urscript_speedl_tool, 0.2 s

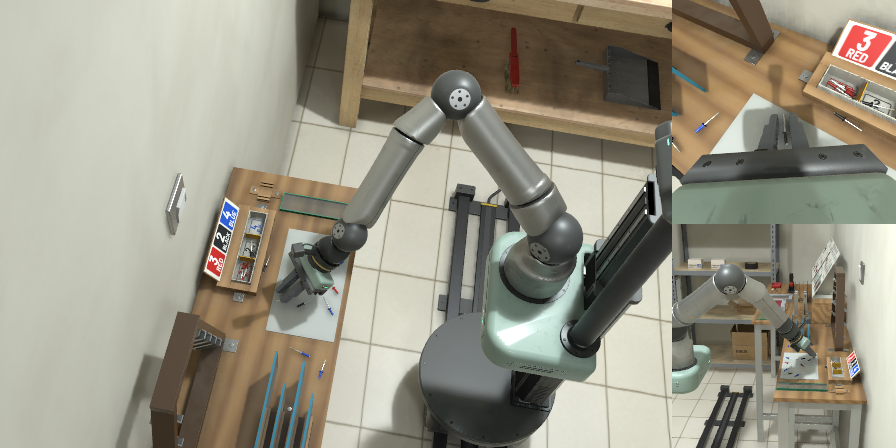R -19 1625 793, -61 74 -28, -42 0 91, 15. Camera 1659, 5 86 52, 100 -6 0

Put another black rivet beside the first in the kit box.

speedl(in_tool([-0.031, 0.002, 0.038, 0.02, 0.00, -0.02]), a=5)
rq_move(220)
